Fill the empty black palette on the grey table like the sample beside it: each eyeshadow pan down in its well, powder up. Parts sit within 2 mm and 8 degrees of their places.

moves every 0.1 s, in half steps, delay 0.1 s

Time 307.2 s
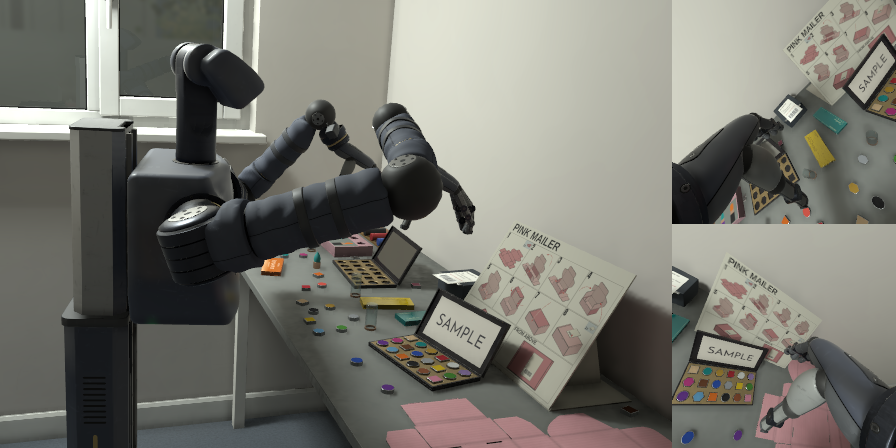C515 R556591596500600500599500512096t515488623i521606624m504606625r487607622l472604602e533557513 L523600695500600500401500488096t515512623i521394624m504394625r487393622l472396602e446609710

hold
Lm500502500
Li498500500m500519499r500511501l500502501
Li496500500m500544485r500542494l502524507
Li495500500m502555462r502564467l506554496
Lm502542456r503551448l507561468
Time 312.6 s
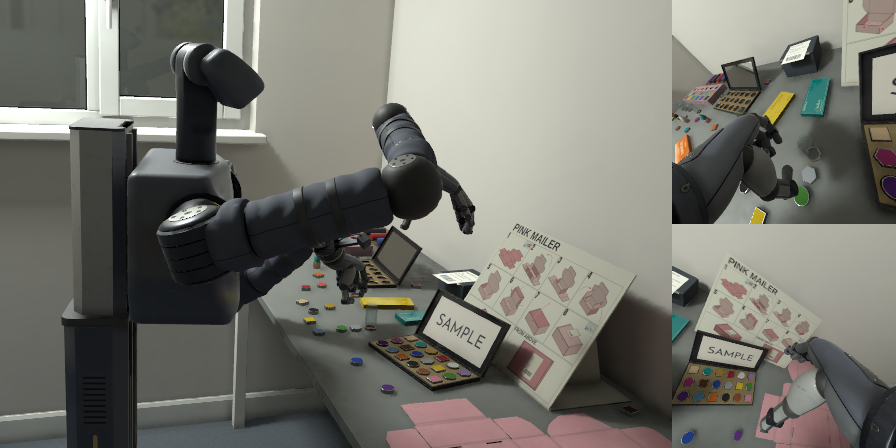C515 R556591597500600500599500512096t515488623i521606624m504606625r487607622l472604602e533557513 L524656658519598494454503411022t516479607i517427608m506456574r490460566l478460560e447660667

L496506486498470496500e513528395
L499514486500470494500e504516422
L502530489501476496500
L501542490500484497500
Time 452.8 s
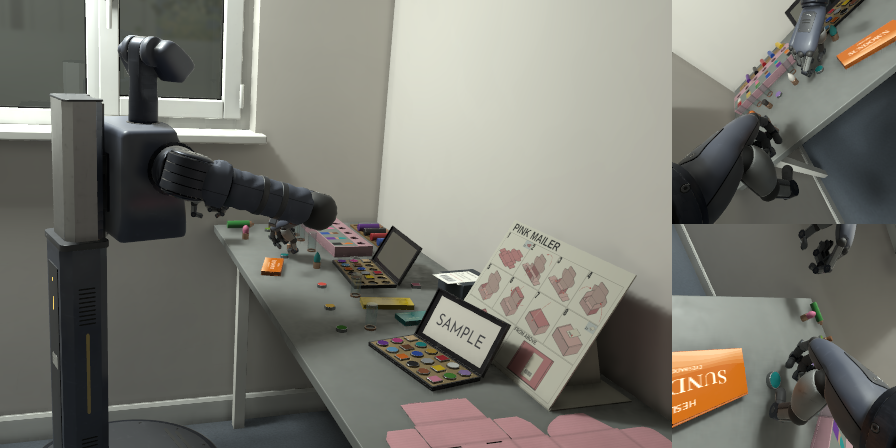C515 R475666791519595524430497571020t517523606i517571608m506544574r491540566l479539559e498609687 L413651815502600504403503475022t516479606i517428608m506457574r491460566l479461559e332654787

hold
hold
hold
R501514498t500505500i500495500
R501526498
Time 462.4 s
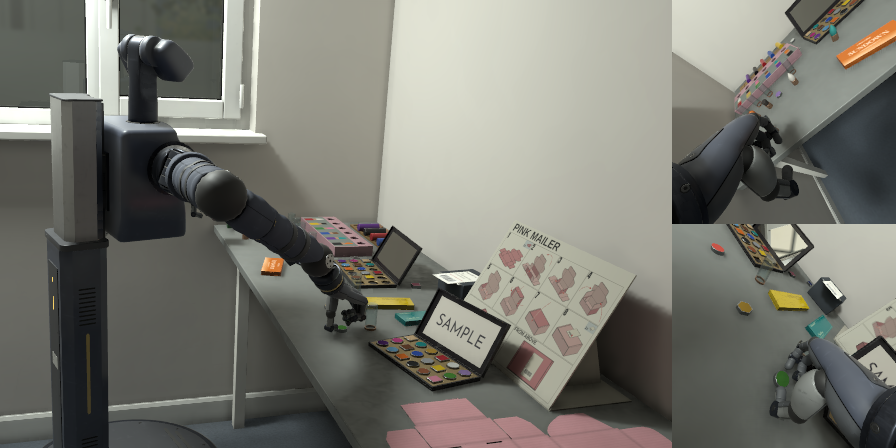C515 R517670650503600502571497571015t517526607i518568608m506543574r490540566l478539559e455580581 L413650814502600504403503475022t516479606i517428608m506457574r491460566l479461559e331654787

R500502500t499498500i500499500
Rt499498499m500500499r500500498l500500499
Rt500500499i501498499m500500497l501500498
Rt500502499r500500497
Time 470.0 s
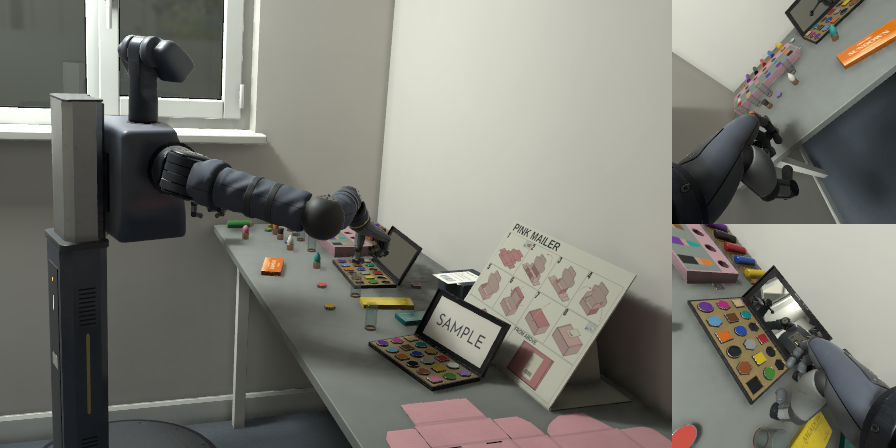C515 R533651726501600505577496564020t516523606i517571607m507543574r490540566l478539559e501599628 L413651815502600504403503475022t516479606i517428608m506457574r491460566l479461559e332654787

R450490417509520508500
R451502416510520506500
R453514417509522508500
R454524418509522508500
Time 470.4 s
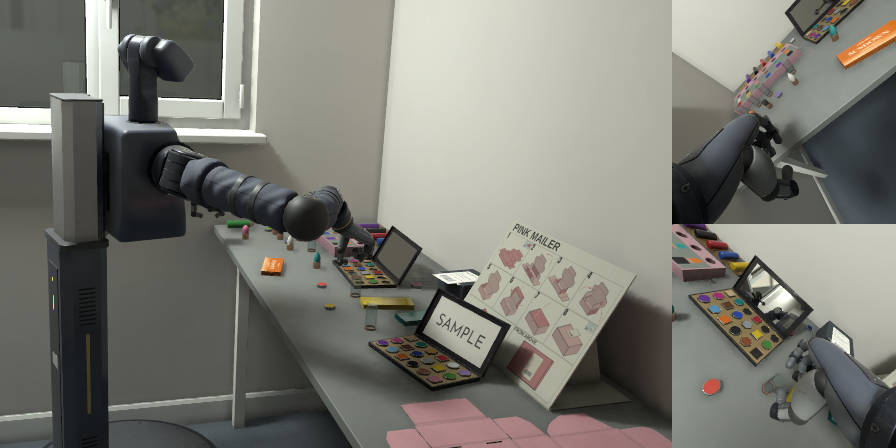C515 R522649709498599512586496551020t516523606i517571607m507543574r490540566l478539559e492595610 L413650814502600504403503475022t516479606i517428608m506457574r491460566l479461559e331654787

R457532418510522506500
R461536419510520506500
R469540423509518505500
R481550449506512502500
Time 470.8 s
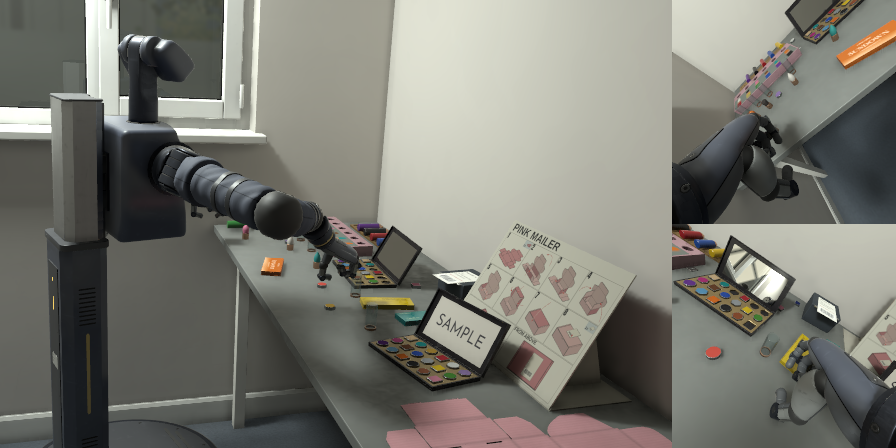C515 R512655692496598521593496537020t516523606i517571607m507543574r490540566l478539559e479590595 L413650814502600504403503475022t516479606i517428608m506457574r491460566l479461559e331654787

R491556477504506501500
R500546494
R501528498
R500512500
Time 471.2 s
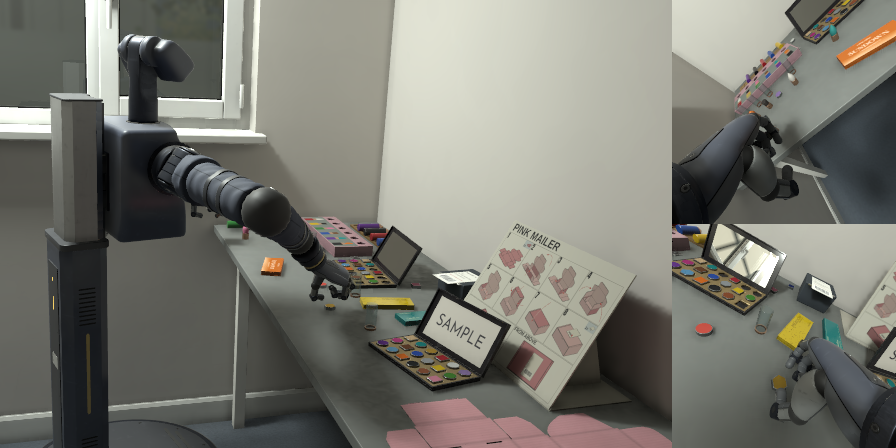C515 R510666685496597525595496531020t516523606i517571607m507543574r490540566l478539559e475589592 L413651814502600504403503475022t516479606i517428608m506457574r491460566l479461559e331654787

hold
hold
hold
hold
R499514502t501505500i501495500
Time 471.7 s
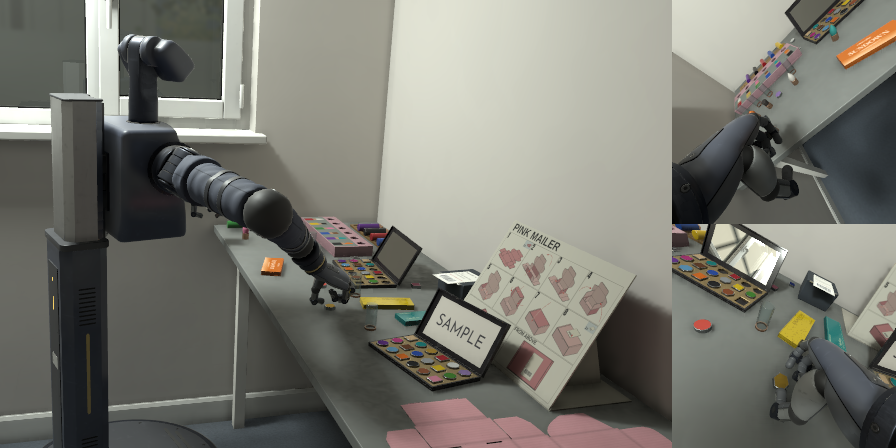C515 R510667685496597524595496531020t516523606i517571607m507543574r490540566l478539559e475589592 L413650814502600504403503475022t516479606i517428608m506457574r491460566l479461559e331654787

R497526500
R497522500
R499510502i500495500
Rt500501500
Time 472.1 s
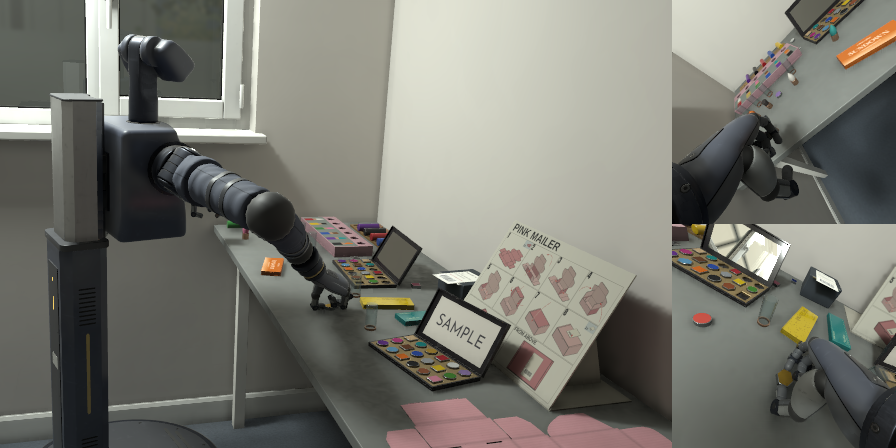C515 R509671685496597524595496531013t517527606i518567607m507543574r490540566l478539559e476591593 L413650814502600504403503475022t516479606i517428608m506457574r491460566l479461559e331654787

R500502500i499500500
Rt500498500i500500499m500500499r500500499
Rm500500498r500500498l501500498
Rt501500500i500497500m500500497
Rt500501500r500500498
R500500500l500500499
R500490500m500500499l500500499
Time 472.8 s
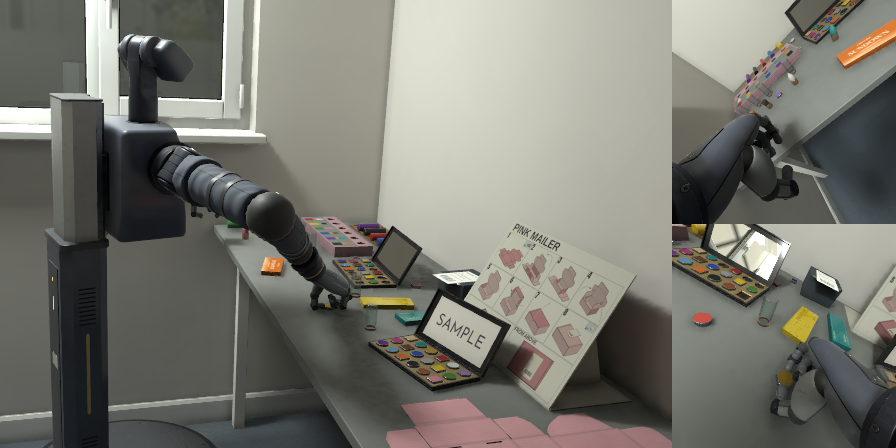C515 R509671685496597524595496531012t517527606i518565608m507543571r490540564l479539558e477591593 L413650814502600504403503475022t516479606i517428608m506457574r491460566l479461559e331654787

R502476501500502500500r500501499
R505454510500506500500
R509438521500510500500
R519436540500518500500
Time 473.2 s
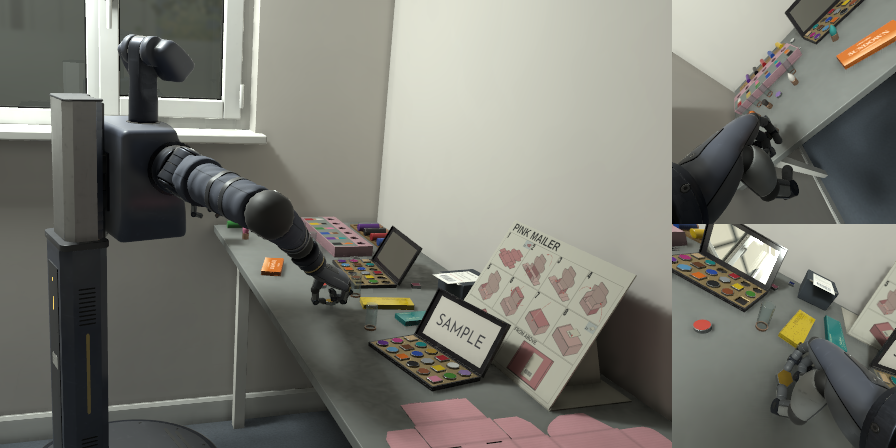C515 R510666686496597524596496529012t517527606i517565608m507543570r490541562l479539557e476590593 L413650814502600504403503475022t516479606i517428608m506457574r491460566l479461559e331654787

R530446560500528500500
R535456575500532500500e573536578
R536464581499534502500e578532599
R536468584498536499500
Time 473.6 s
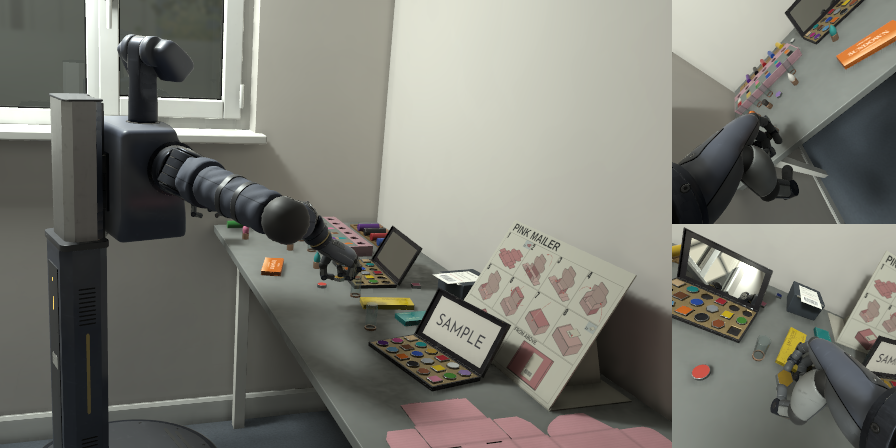C515 R516654697501597525599497511012t517527606i517565608m507543570r490541562l479539557e486595602 L413650814502600504403503475022t516479606i517428608m506457574r491460566l479461559e331654787

R536476587498536499500
R537484589500534500500
R537492592500534500500
R534504592498534499500e533518631
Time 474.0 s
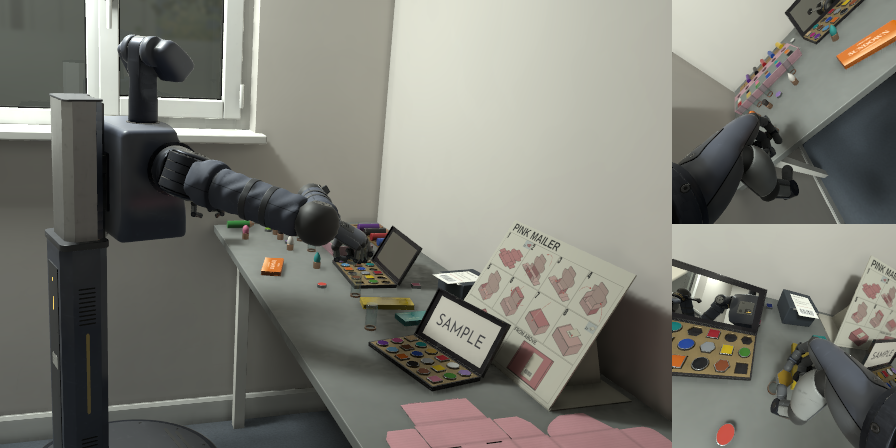C515 R524649715507597524599497485012t517527606i517565608m507543570r490541562l479539557e500601627 L413650814502600505403503475022t516479606i517428608m506457574r491460566l479461559e332654787

R531514593498534499500
R530524591501534498500
R528532590501534498500
R527532589500534500500
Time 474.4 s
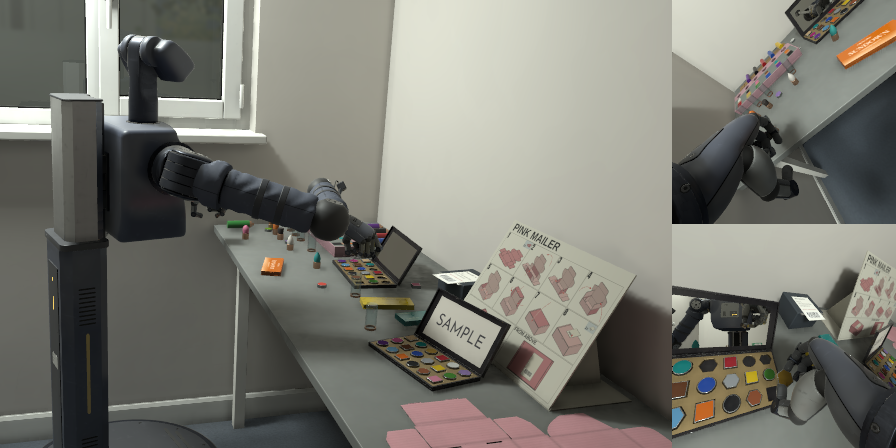C515 R532651735512597521592497461012t517527606i517565608m507543570r490541562l479539557e505606654 L413650815502600505403503475022t516479606i517428608m506457574r491460566l479461559e331654787

R524530589500534500500
R522524588501534498500e468502626
R522522582500532497500
R519530561500524497500
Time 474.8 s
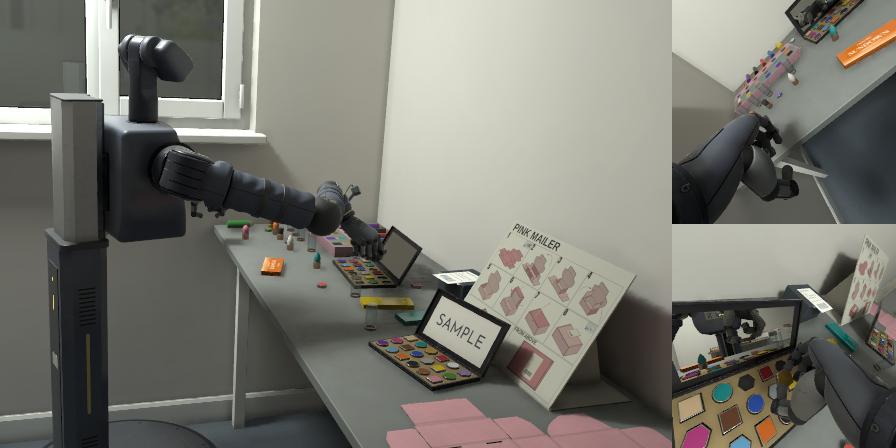C515 R537658754517597517579497439012t517527606i517565608m507543570r490541562l479539557e500609681 L413651814502600504403503475022t516479606i517428608m506457574r491460566l479461559e331654787

R513542537501516498500
R511536518501508498500
R509522505
hold
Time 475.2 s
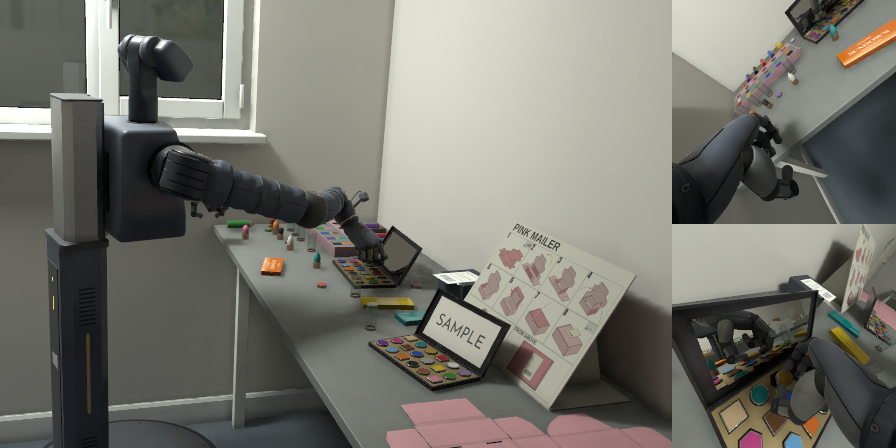C515 R540665764520597514570496429012t517527606i517565608m507543570r490541562l479539557e493611697 L413651815502600504403503475022t516479606i517428608m506457574r491460566l479461559e331654787

hold
R501500498
hold
hold
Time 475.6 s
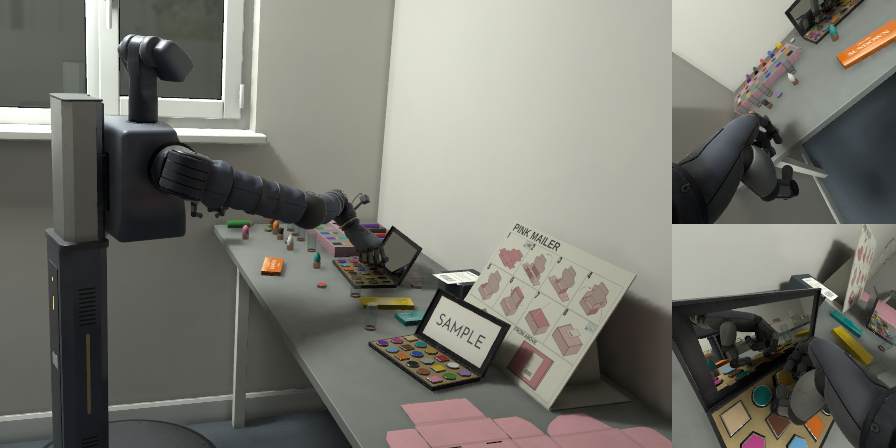C515 R541666764520597514570496429012t517527606i517565608m507543570r490541562l479539557e492611698 L413650814502600504403503475022t516479606i517428608m506457574r491460566l479461559e332654787

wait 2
R502502501
R504506501
R503508500500502500500
R500508500
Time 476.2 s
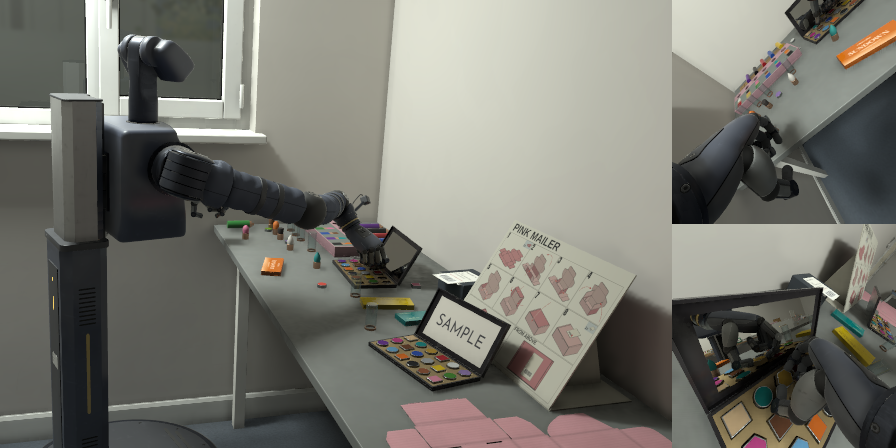C515 R542667764520597514570496429012t517527606i517565608m507543570r490541562l479539557e492611698 L413651814502600504403503475022t516479606i517428608m506457574r491460566l479461559e332654787

R500504500
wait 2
Ri500499499
Ri500499500
Rt500498500i500502500
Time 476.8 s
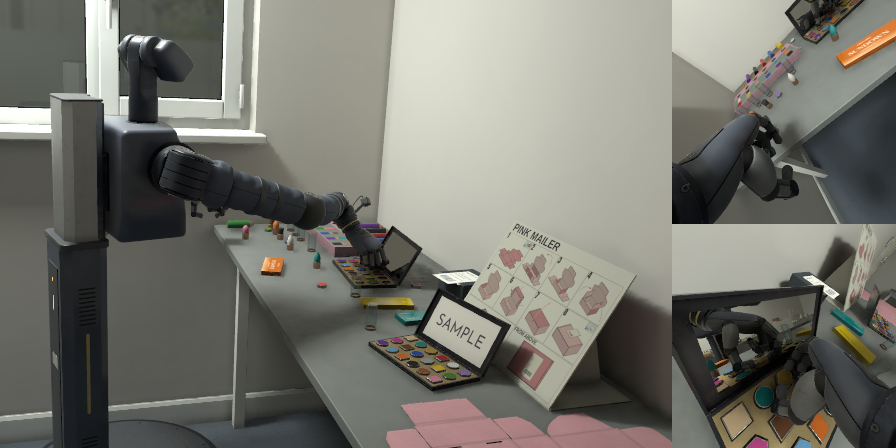C515 R542668764520597514570496428012t517527606i517565608m507543570r490541562l479539557e492612698 L413650814502600504403503475022t516479606i517428608m506457574r491460566l479461559e332654787

Rt500496501i500503500
Rt499495502i499504500
Rt499497500i499505500m500500501r500500501l500500501
Rm500500502r500500502
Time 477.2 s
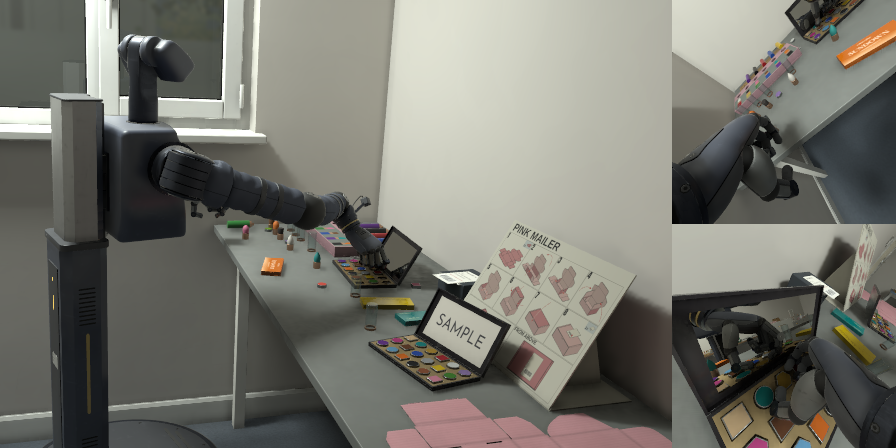C515 R542668764520597514570496428017t517524607i517567608m507543570r490541562l479539557e492612698 L413650814502600504403503475022t516479606i517428608m506457574r491460566l479461559e332654787

Rt500500499
Rl500500501
R500498500
R500494500
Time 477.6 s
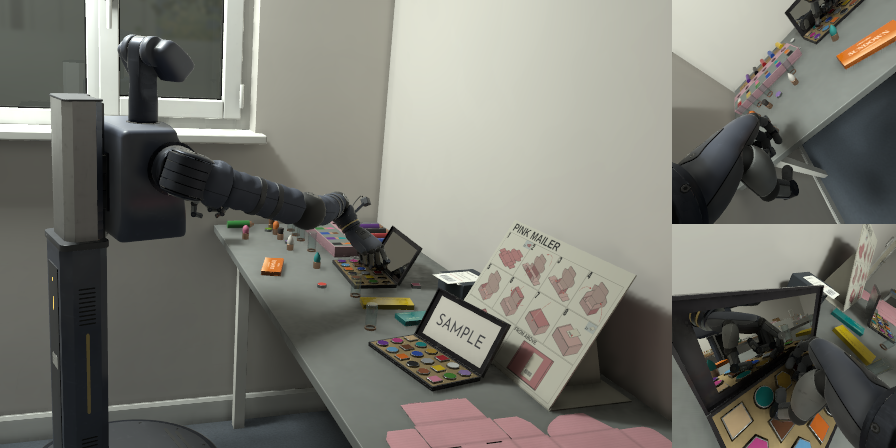C515 R542668764520597514570496428019t516523606i517571608m507543572r490541564l479539558e492612698 L413651814502600504403503475022t516479606i517428608m506457574r491460566l479461559e331654787

R500488500
R498478499500496500500m500500501
R495464496500492500500r500499501l500500501
R492460491499484502500m500500502
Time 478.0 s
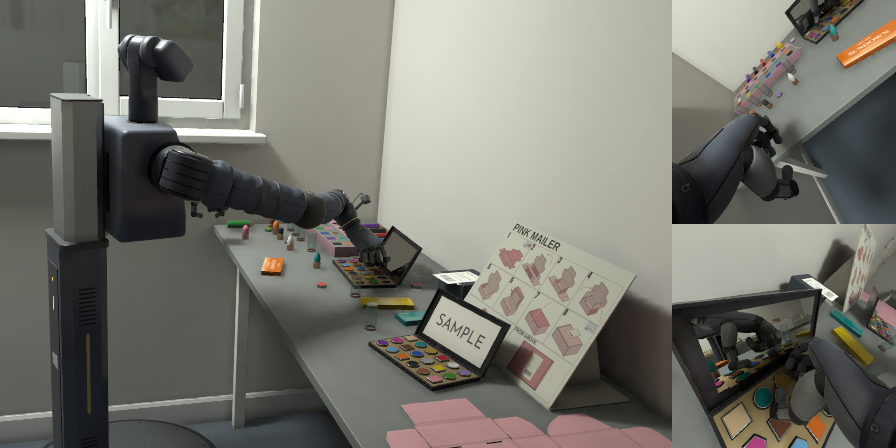C515 R541665764520597514570496429020t517523606i517571608m507543572r490541564l478539558e492611698 L413651815502600504403503475022t516479606i517428608m506457574r491460566l479461559e331654787

R488466487497476503500r500499501
R482474482497468503500e531488442
R476474479499464502500r500500501e532484435
R471470475497462503500
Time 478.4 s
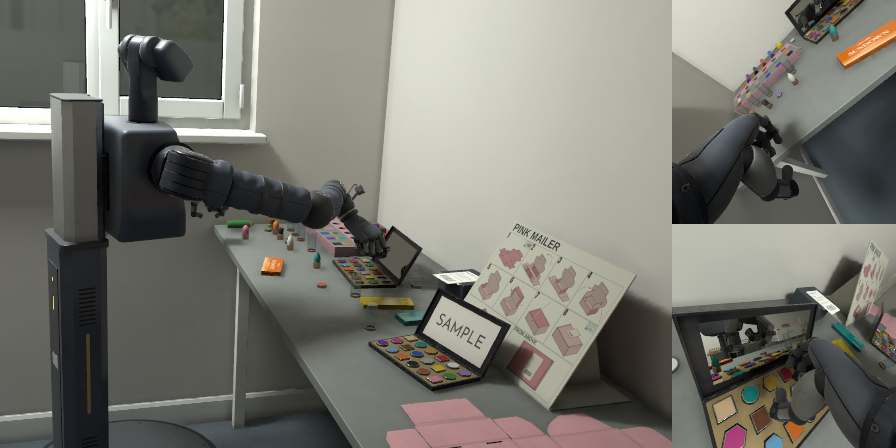C515 R539658761516597516581496442020t517523606i517571608m507543574r490540565l478539559e498608688 L413651814502600504403503475022t516479606i517428608m506457574r491460566l479461559e332654787

R465464473496462502500
R464460472496462502500
R464460472496464502500
R465462473495464503500
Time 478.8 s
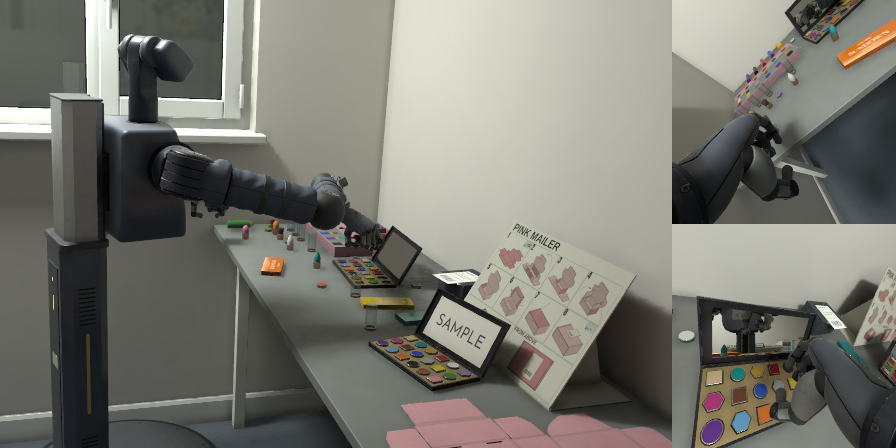C515 R531651756511598518594496467020t517523606i517571608m507543574r490540566l478539559e503605675 L413651814502600504403503475022t516479606i517428608m506457574r491460566l479461559e332654787

R467466474495462503500
R468468475496462502500
R470470477497464500500e508478451
R471470478497464500500e506476453
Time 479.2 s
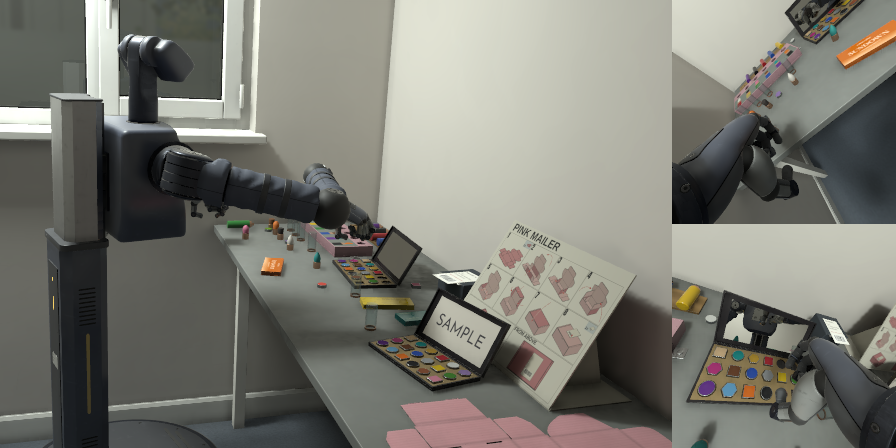C515 R524643750505599516600496494020t517523606i517571608m507543574r490540566l478539559e506601663 L413651814502600504403503475022t516479606i517428608m506457574r491460566l479461559e332654787

R471468478496462502500
R471462478494462500500
R470456480496462499500
R473466482498466499500
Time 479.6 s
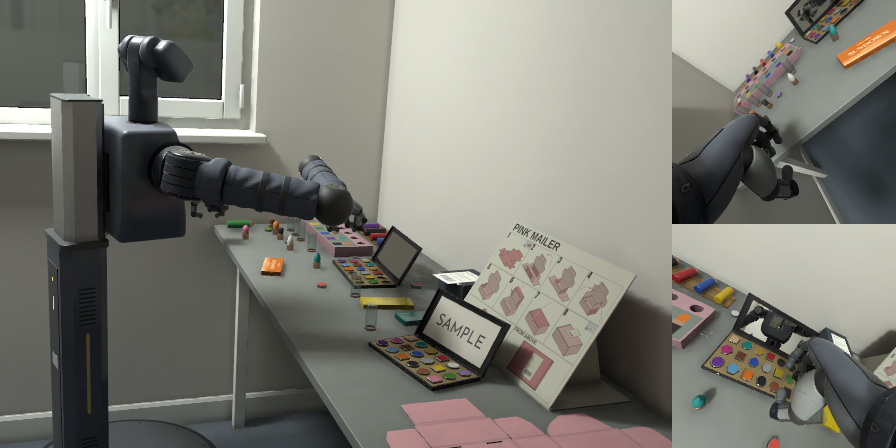C515 R517636745501599514598496522020t517523606i517571608m507543574r490540566l478539559e507597653 L413651814502600504403503475022t516479606i517428608m506457574r491460566l479461559e332654787

R479492485500474500500
R488508490499484502500
hold
hold
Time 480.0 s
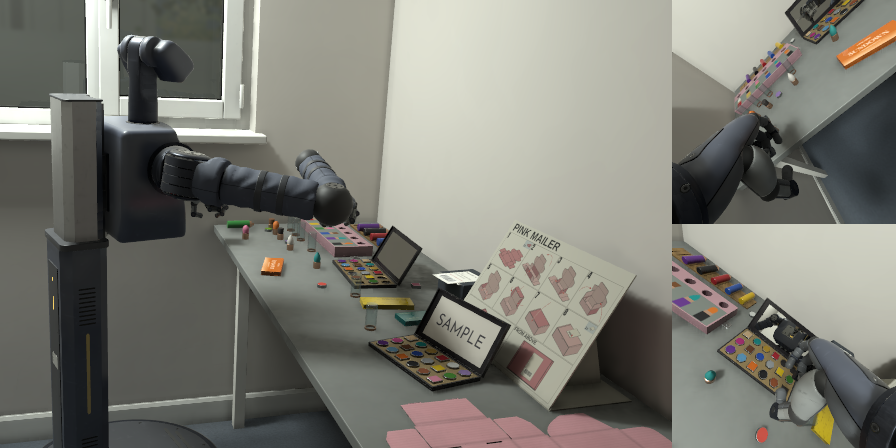C515 R513633742499599513591496541020t517523606i517571608m507543574r490540566l478539559e506595646 L413650814502600504403503475022t516479606i517428608m506457574r491460566l479461559e332654787

R499500502
hold
B502500504
B506500516
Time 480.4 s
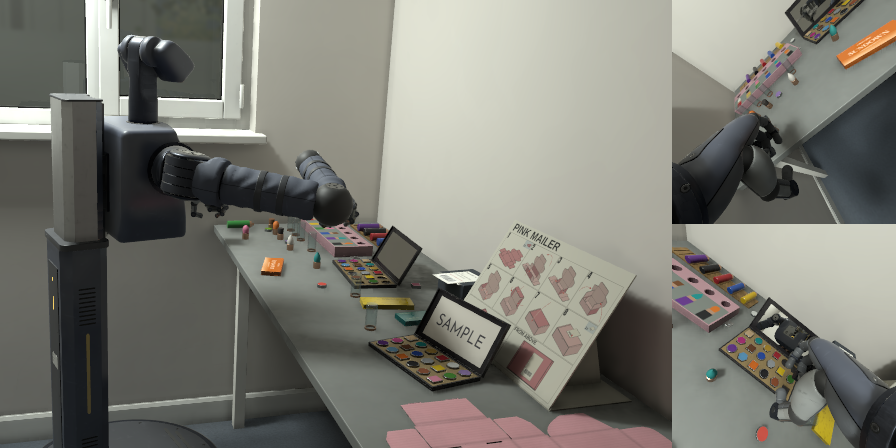C515 R512633742498599513591497541020t517523606i517571608m507543574r490540566l478539559e506595646 L413650814502600504403503475022t516479606i517428608m506457574r491460566l479461559e332654787

B513500534
L499502504 B519501550
R500502506 B524501562
B526502567
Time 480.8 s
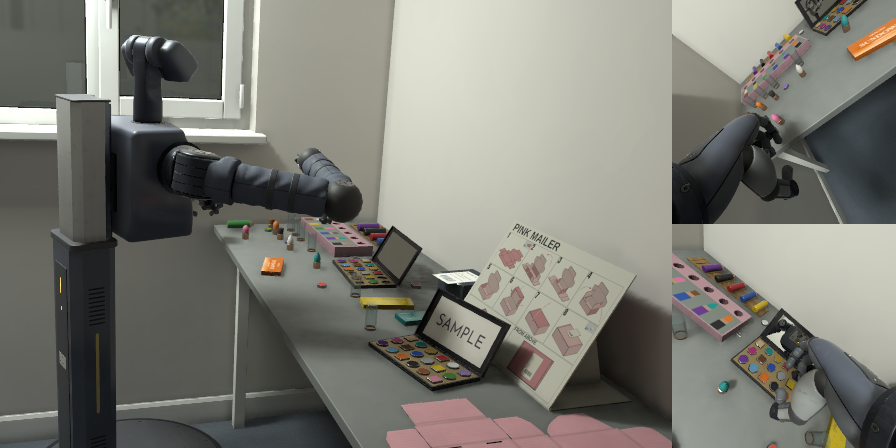C515 R512633756497599513587496549020t517523606i517571608m507543574r490540566l478539559e514595660 L406650820502600505406503467022t516479606i517428608m506457574r491460566l479461559e328654785

R499500502 L498500499 B526502567
R499498502 B523501561
B519501550
R500498497 B514501536
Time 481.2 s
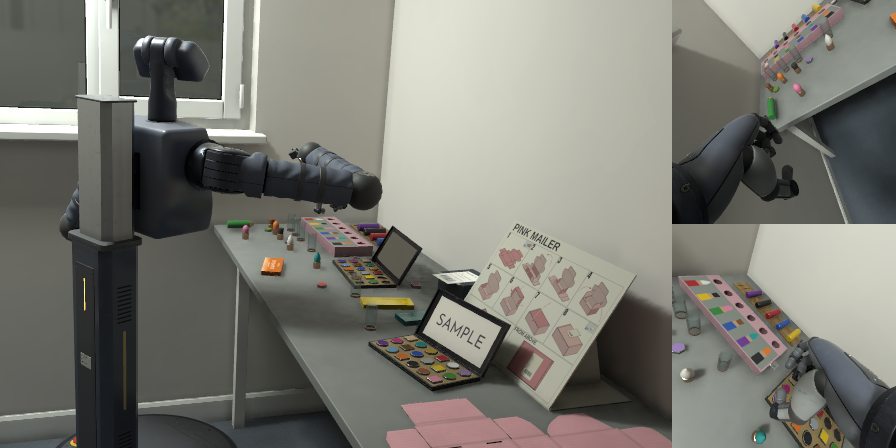C515 R505633788495599511576497565020t517523606i517571608m507543574r490540566l478539559e526595694 L389651830501600505414503449022t516479606i517428608m506457574r491460566l479461559e319654780

L501498498 B508500520
R501500496
R502498494 L503498497
hold
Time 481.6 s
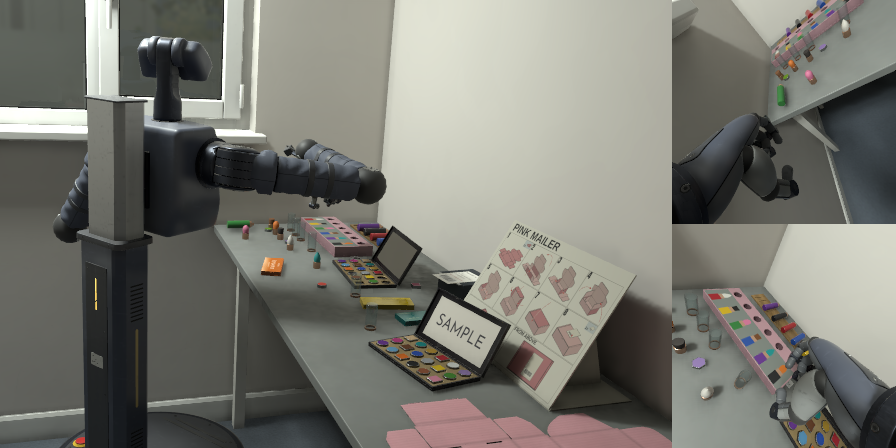C515 R501633800494599511571497570020t517523606i517571608m507543574r490540566l478539559e529595707 L383651833501600505418503443022t516479606i517428608m506457574r491460566l479461559e316654778

hold
hold
R492494509500506500500t500499500i500501499
R482492518498514499500
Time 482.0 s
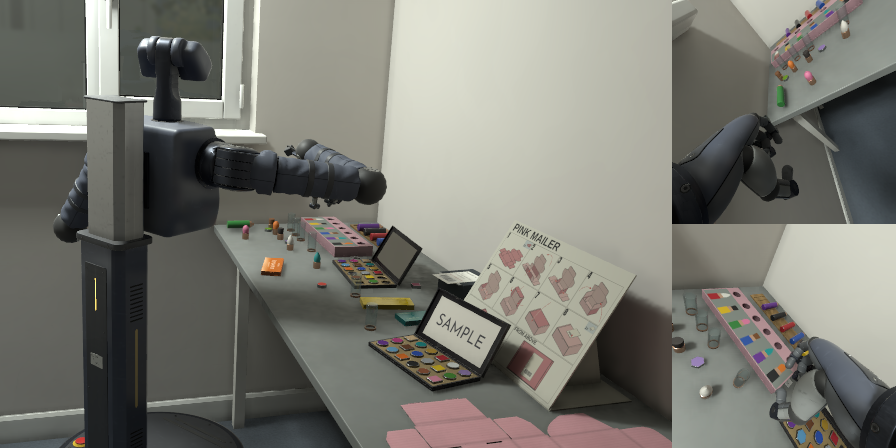C515 R502633799494599511571497570020t517523606i517571608m507543574r490540566l478539559e529595707 L383651832501600505418503444022t516479606i517428608m506457574r491460566l479461559e316654779

R467518538497522497500
R459550554495530496500t500499500
R455562564494536495500
R457558566494536495500e436524608
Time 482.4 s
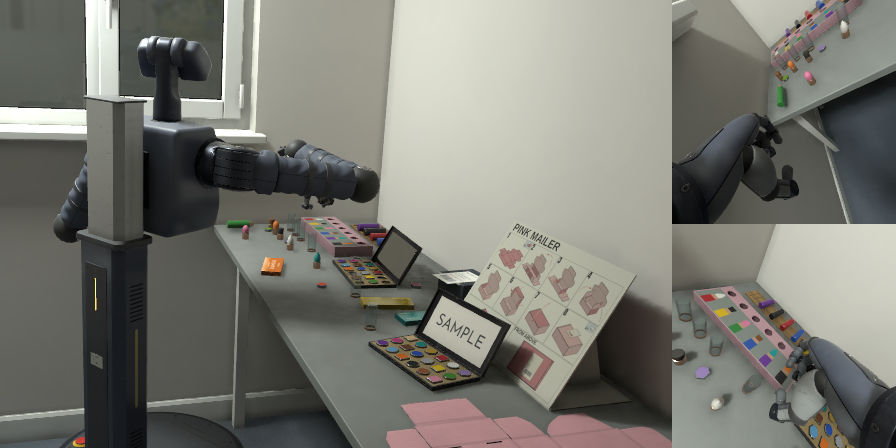C515 R496637806497599510581497558021t517522606i517572607m507543574r490540566l478539559e524598721 L383650832501600505418503444022t516479606i517428608m506457574r491460566l479461559e316654779

R458560564493536496500e429526597
R461562561493536496500e422528591
R460558555495536496500e418528580
R461550545497536497500e420524568
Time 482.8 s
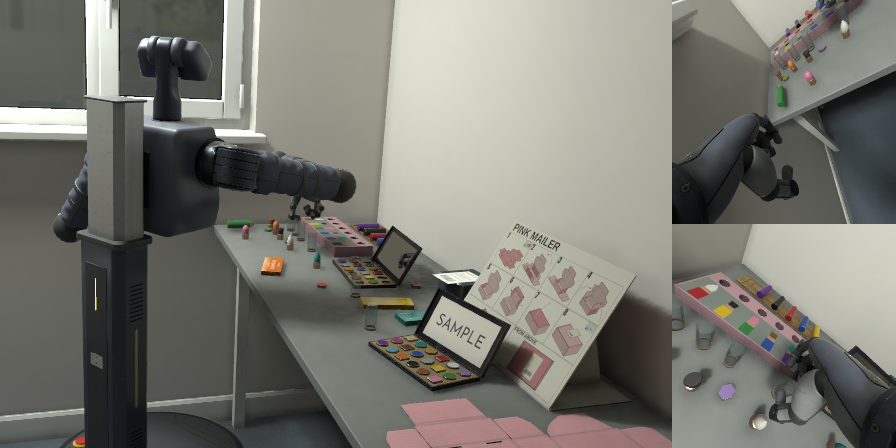C515 R487650820501600504594497534022t517521606i517572607m507543574r490540566l478539559e509603742 L383650832501600505418503443022t516479606i517428608m506457574r491460566l479461559e316654779

R460538534496536499500
R461534524496534499500
R470538514498526499500
R480546504500516500500e466516515
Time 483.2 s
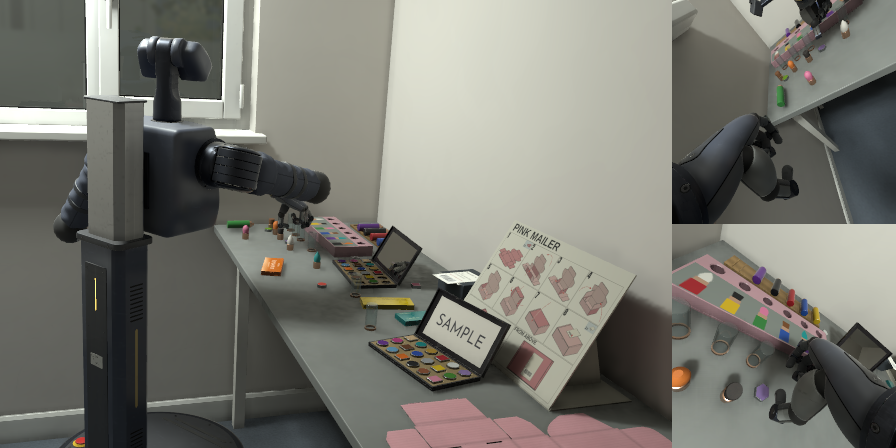C515 R479659828503600500600497508022t517521606i517572607m507543574r490540566l478539559e492608756 L383651832501600505418503444022t516479606i517428608m506457574r491460566l479461559e316654779

R490540497e486504507
R494522495e497498503
R498508496e502496501
R500502497500500500500
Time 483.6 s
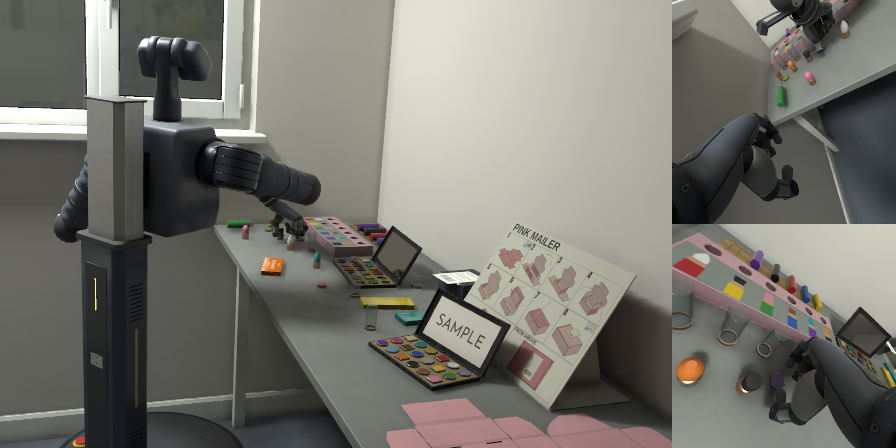C515 R476667828503600500600497501022t517521606i517572607m507543574r490540566l478539559e488610758 L383650832501600505418503444022t516479606i517428608m506457574r491460566l479461559e316654779

hold
R500500500
hold
hold
R499514502500502500500t501505500i501495500
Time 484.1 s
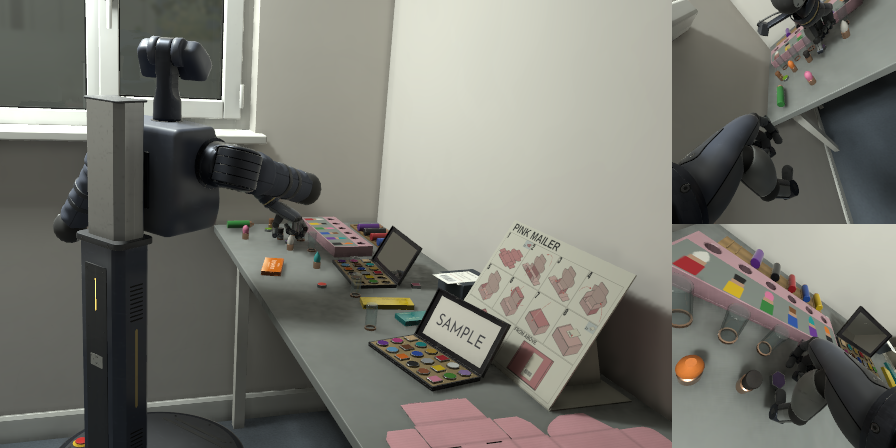C515 R476667828503600500600497501022t517521606i517572607m507543574r490540566l478539559e488610758 L383651832501600505418503444022t516479606i517428608m506457574r491460566l479461559e316654778

R497526503500504500500
R497522503
R499510502t500502500i500496500
Ri500496501
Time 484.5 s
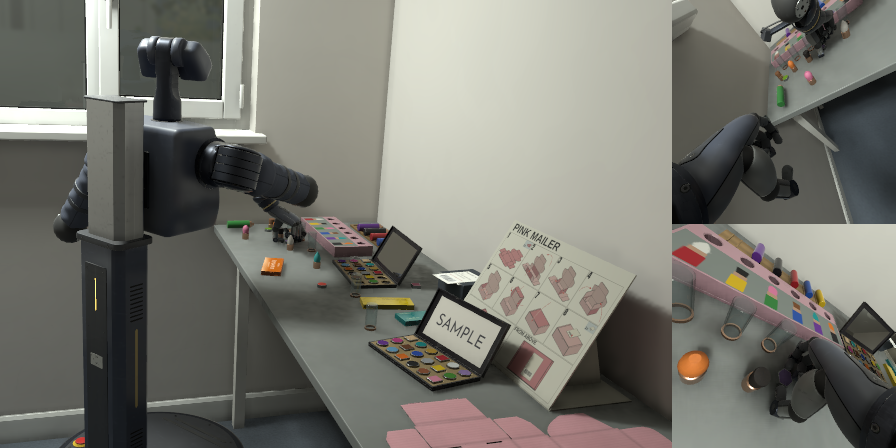C515 R475671828503600500600497499015t518526606i518567607m507543574r490540566l478539559e486612758 L383651832501600505418503444022t516479606i517428608m506457574r491460566l479461559e316654778

Rt500502500i500496500
Rt500503500i501495500
R500502500t500500499i500499499m500500499r500500499l501500500
Rm500500498r500500498l501500499
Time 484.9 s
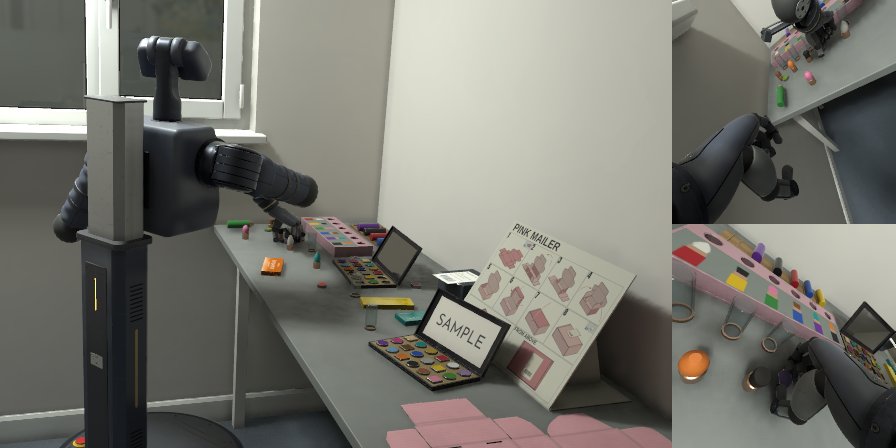C515 R475671828503600500600497499012t517527606i518564608m507543574r490540566l478539559e486612758 L383651832501600505418503444022t516479606i517428608m506457574r491460566l479461559e316654778

Rm500500497r500500497l501500498
R500498500t500501501i500498500l500500498
R500488500
R501476498
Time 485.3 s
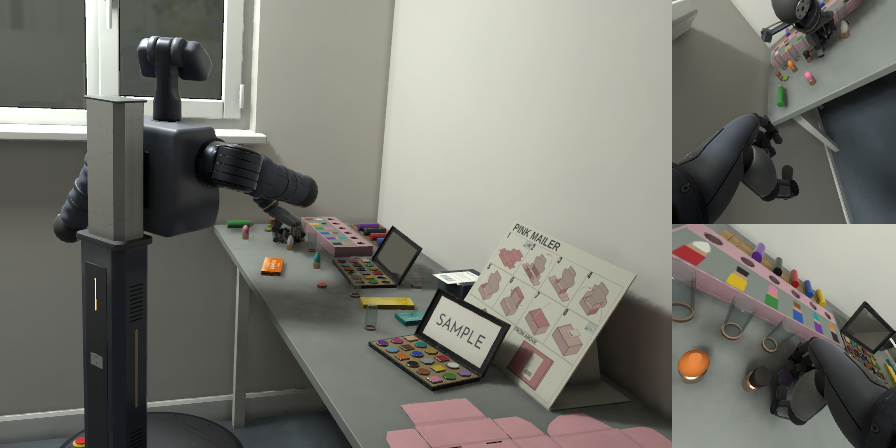C515 R475671828503600500600497499012t517527606i518564608m507543571r491540563l479540557e486612758 L383651832501600505418503444022t516479606i517428608m506457574r491460566l479461559e316654778

R504458495
R506442490500502500500
R520430470500506500500e542458488
R534428445500512500500e564434478
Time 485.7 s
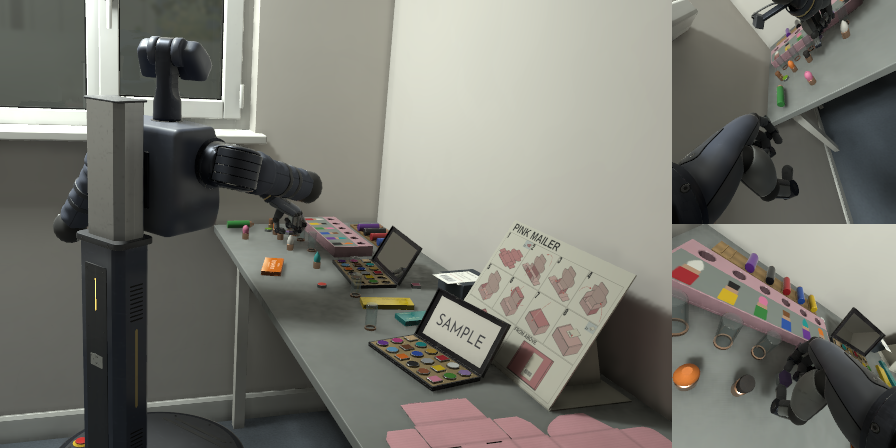C515 R476661827503600500600497498012t517527607i518564608m507543571r491540563l479539557e488608758 L383651832501600505418503444022t516479606i517428608m506457574r491460566l479461559e316654778

R550442424500518500500e574426466
R557460412500524500500e573432455
R563478409499528502500e566434451
R564488407497530500500e561436447
